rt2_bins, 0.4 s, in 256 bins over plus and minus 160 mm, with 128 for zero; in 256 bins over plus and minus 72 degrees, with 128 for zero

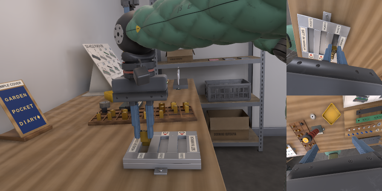R 766 -230 330, 0 0 -100, 0 -100 0, 110. L 670 362 51, 0 0 -100, 100 -6 0, 17. Camera 610 861 234, 11 -97 -20, -99 -10 -7

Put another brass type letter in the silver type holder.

0 128 128 128 128 128 128 0 128 127 125 128 128 128 255
